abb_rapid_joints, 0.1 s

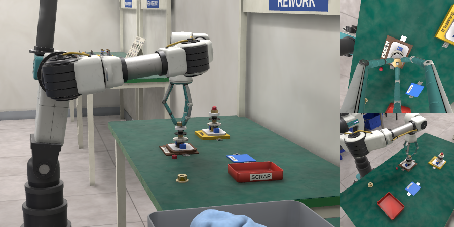R joints 104 -1 -89 73 -84 93 -95, 511 186 109, 0 0 -100, 98 -19 0, 24, tips 0 -18 199, 17 9 199, -16 9 199. Torso joints 249. Camera -47 -1779 533, 25 95 -19, 97 -26 0
MoveAbsJ [104.1,-0.8,-88.8,72.9,-84.2,93.0,-95.3], vmax, fine, tool0;
g_MoveTo 24.5;
Set_thumb [0.0,-18.3,198.9];
Set_index [16.5,9.3,199.1];
Set_middle [-16.1,9.4,199.2];
Set_torso [248.5];

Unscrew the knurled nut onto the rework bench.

MoveAbsJ [103.3,-0.9,-87.7,72.7,-85.2,93.8,-137.9], vmax, fine, tool0;
g_MoveTo 9.5;
Set_thumb [0.0,-9.8,196.4];
Set_index [6.3,3.1,195.7];
Set_middle [-4.9,4.1,195.6];
